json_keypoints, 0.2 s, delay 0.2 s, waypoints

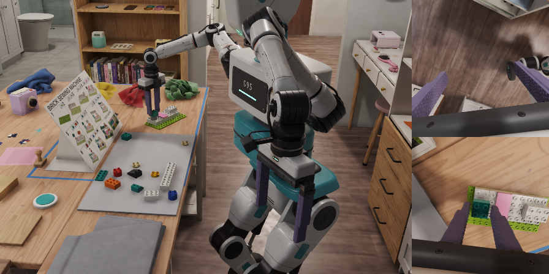R 225 -668 70, 0 0 -100, -91 -42 0, 39. L 355 471 287, 0 0 -100, 0 -100 0, 128. Base. Camera 838 1064 861, -41 -79 -45, -89 45 1
{"right": {"points": [225.3, -668.1, 190.3, 252.3, -655.9, 70.3, 198.4, -680.6, 70.3]}, "left": {"points": [354.6, 470.6, 407.0, 354.5, 396.8, 286.9, 354.7, 544.8, 287.1]}, "base": [0.0, 0.0, 0.000]}

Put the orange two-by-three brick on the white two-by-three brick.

{"right": {"points": [250.8, -633.3, 249.0, 279.4, -619.9, 128.9, 221.8, -646.4, 129.0]}, "left": {"points": [354.5, 470.8, 406.7, 354.4, 396.9, 286.6, 354.6, 544.9, 286.8]}, "base": [0.1, -0.1, -0.001]}
